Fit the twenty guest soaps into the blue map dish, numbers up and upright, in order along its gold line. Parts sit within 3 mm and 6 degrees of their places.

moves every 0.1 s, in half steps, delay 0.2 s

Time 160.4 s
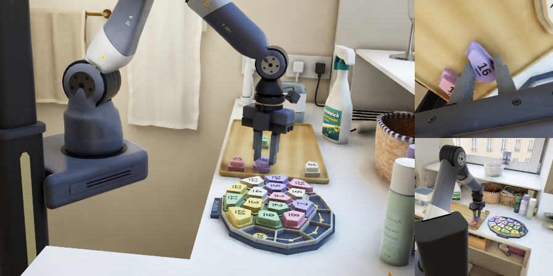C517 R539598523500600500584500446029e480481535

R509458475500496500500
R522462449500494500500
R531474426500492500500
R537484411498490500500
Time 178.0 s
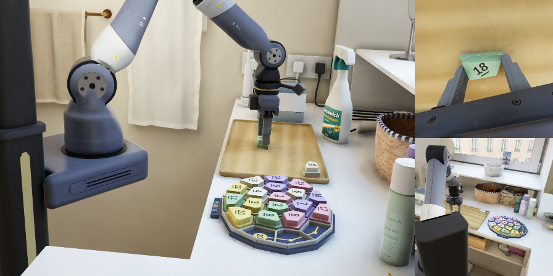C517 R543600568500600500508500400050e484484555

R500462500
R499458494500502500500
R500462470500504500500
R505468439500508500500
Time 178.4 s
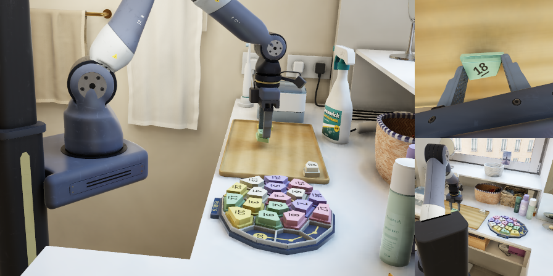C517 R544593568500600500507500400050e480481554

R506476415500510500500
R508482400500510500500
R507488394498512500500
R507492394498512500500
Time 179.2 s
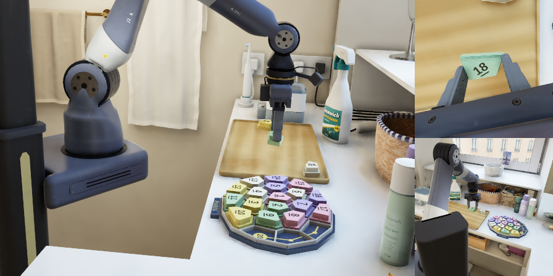C517 R547586525500600501491501400050e478480538

R507500392498514500500
R507500394498512500500
R507500394498512500500
R507502394500512500500
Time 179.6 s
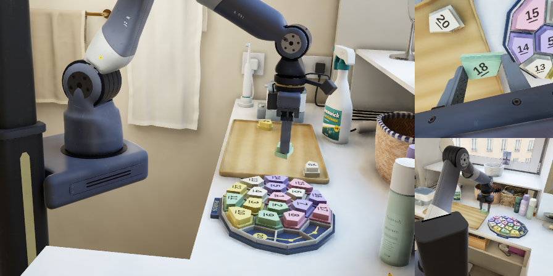C517 R549586505500600500482500402050e481483528

R507504396500512498500
R507504394498512498500
R507504394498512500500
R507506394500512500500
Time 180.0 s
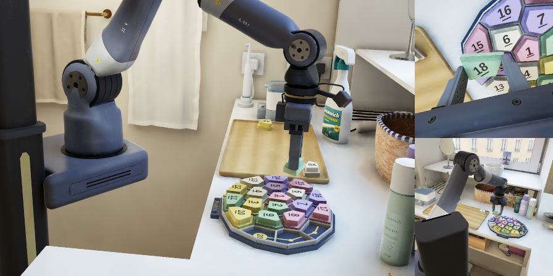C517 R551587479500600500472500404050e485489517

R507510396500512500500
R506510399498512500500
R506512401498512500500
R505514413498512498500
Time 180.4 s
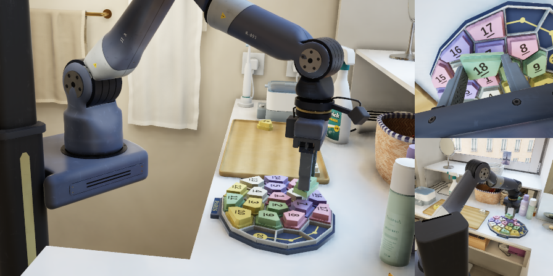C517 R552589459499600501464500407050e489499505

R504514433498510498500
R503508459500508500500
R502504482500504500500
R500500496
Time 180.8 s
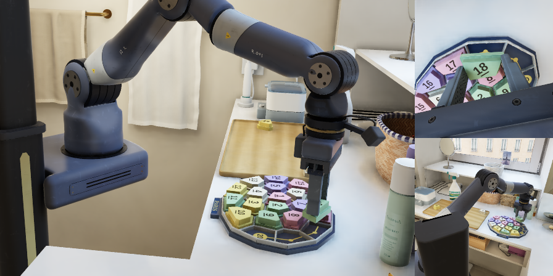C517 R553592444500600500458500409050e492508496

hold
hold
hold
hold
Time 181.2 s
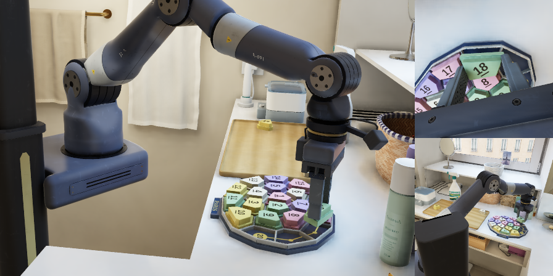C517 R553592443500600500457500410050e492509495

R499498504
hold
R499498504
hold
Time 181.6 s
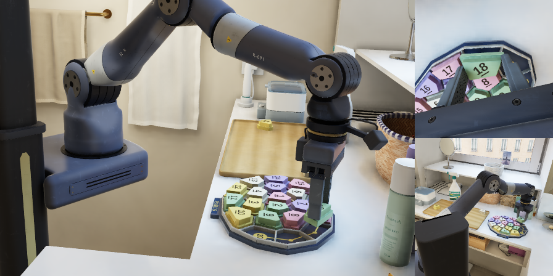C517 R553592443500600500457500410050e492509495

hold
hold
R498512502
R498526502
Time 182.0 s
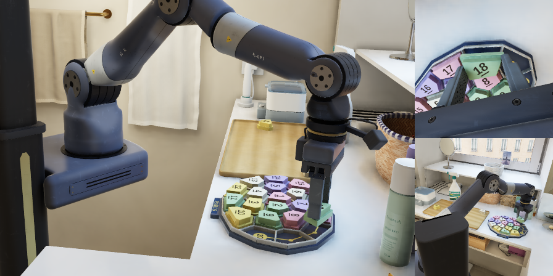C517 R553592444500600500457500410050e492509496

R498528502
R498520502
R498514502
R498510502
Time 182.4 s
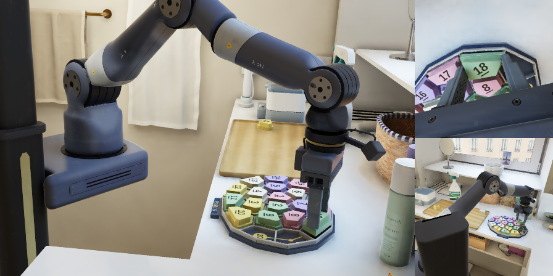C517 R553597444500600500457500410050e493510495

R498508502
R498506502500500500510
R500502502500500500503
R500500502
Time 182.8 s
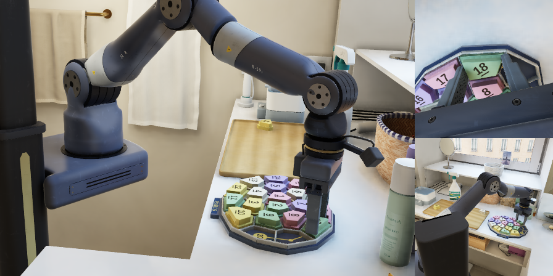C517 R553599443500600500457500410059e493511495

hold
hold
hold
hold
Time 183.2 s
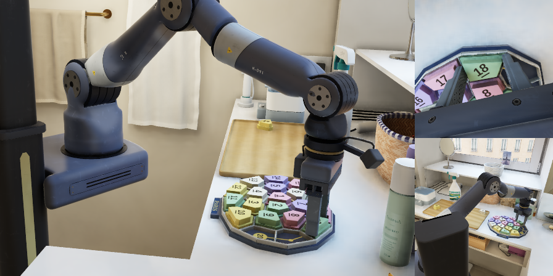C517 R553600444500600500457500410053e493511495

hold
R498476500
R499458506500500500507
R498458532
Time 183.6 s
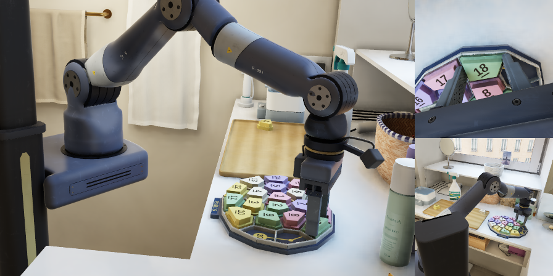C517 R553598444500600500457500410053e493510495

R500470563500502500500
R500476585
R500482599500502500500
R499486605500502500500
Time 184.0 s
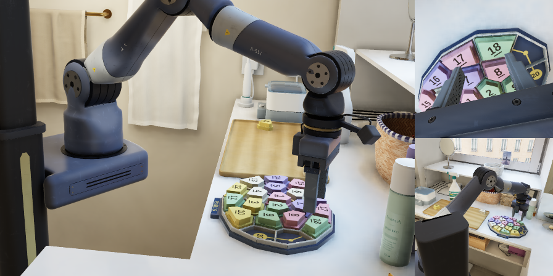C517 R553591455500600500456500410060e491501502

R497488607500502500500
R497490607500504500500
R499492607
R499494607502502500500
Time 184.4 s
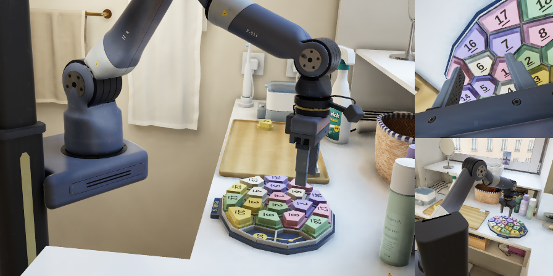C517 R553589478500600499454500411060e488492515

R497494607502502500500
R499494605
R499496607500502500500
R499498607500504500500
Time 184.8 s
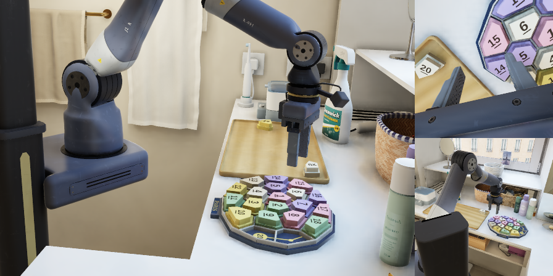C517 R553588501500600500453500412060e485486526

R497498605
R499498607502502500500
R499498605502502500500
R499498605502502500500
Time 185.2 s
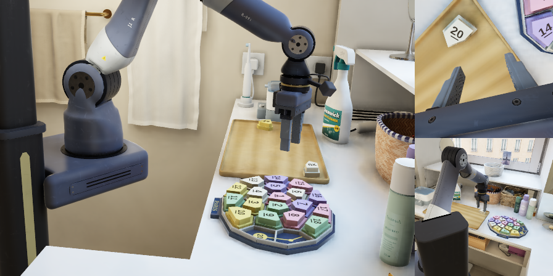C517 R553587524500600499451500413060e483483536

R497500605502502500500
R499500605500504500500
R499500607
R499502605502502500500
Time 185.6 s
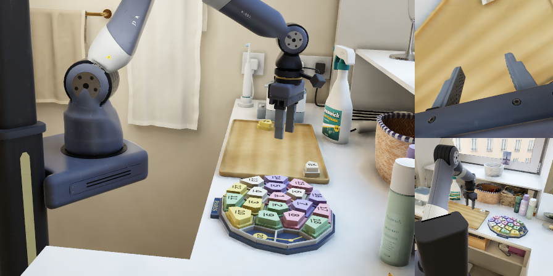C517 R552587550500600499449499414060e482482546

R499504605502502500500
R499504605502502500500
R497504605502502500500
R497504605502502500500
